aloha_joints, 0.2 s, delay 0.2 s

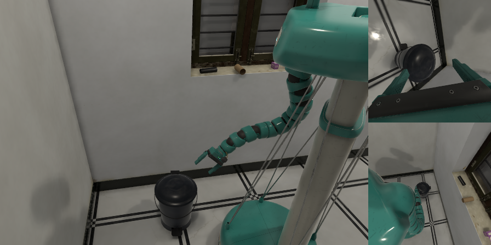R joints -42 -8 9 28 12 -14 95, 415 65 531, 50 51 -70, 49 50 71, 110. Torso joints 582. Camera -69 1003 1457, 47 -71 -52, -83 -56 1
[-0.735, -0.138, 0.151, 0.494, 0.217, -0.252, 1.656, 1.00, 0.582]

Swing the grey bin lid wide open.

[-0.727, -0.139, 0.154, 0.499, 0.222, -0.257, 1.653, 1.00, 0.540]
